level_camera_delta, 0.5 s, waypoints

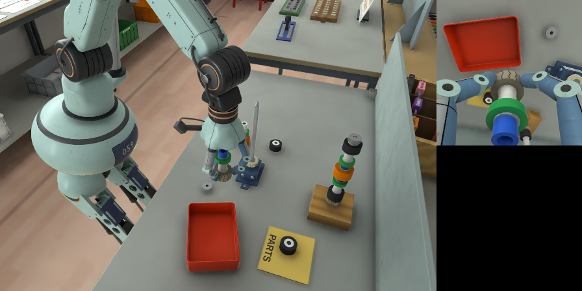R 14 547 559, 0 100 0, 56 -1 83, 37, tips 0 -27 147, 21 12 146, -24 14 146. Base. Camera 745, 1 65 76, 100 -1 0

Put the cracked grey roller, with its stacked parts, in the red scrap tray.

R471611441499486500485t500508497i498498499m506493497
